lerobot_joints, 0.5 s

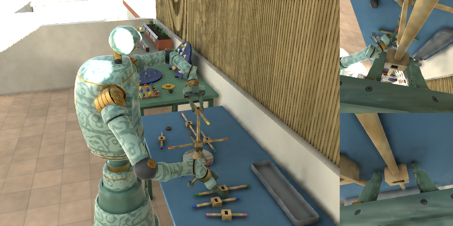R joints 40 38 -69 85 31 -45 59, 539 -205 16, 60 17 -78, -28 96 -1, 60. L joints 93 53 -93 122 105 -55 9, 435 87 317, 18 -61 -77, 96 28 0, 39. Torso joints 364. Base. Camera 376 -1483 1058, -5 90 -44, 100 4 -3
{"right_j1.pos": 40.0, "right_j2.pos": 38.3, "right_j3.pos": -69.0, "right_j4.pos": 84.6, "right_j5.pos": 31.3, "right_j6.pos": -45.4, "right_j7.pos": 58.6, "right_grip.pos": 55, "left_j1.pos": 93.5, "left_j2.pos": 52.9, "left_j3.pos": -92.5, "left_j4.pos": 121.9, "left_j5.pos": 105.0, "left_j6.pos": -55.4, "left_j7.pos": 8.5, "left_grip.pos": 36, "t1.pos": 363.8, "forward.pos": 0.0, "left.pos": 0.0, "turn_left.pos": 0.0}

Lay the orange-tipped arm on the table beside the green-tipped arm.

{"right_j1.pos": 38.1, "right_j2.pos": 46.1, "right_j3.pos": -67.5, "right_j4.pos": 102.0, "right_j5.pos": 33.0, "right_j6.pos": -56.6, "right_j7.pos": 66.2, "right_grip.pos": 55, "left_j1.pos": 89.7, "left_j2.pos": 64.6, "left_j3.pos": -92.1, "left_j4.pos": 128.0, "left_j5.pos": 109.2, "left_j6.pos": -55.2, "left_j7.pos": -3.3, "left_grip.pos": 27, "t1.pos": 364.3, "forward.pos": 0.0, "left.pos": 0.0, "turn_left.pos": 0.0}
